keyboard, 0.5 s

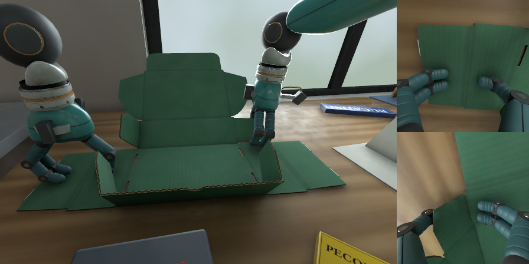R 141 240 392, -7 100 -1, -12 -1 -99, 47, tips 0 -33 129, 12 32 131, -12 32 130. L -219 244 260, -1 100 1, 99 1 12, 47, tips 0 32 129, 12 -32 130, -12 -32 130. Base. Head -7 29. Camera 246, 0 49 87, 100 0 0

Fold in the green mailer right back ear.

R> a33 r31 s50 k6 e32 j8 L> z3
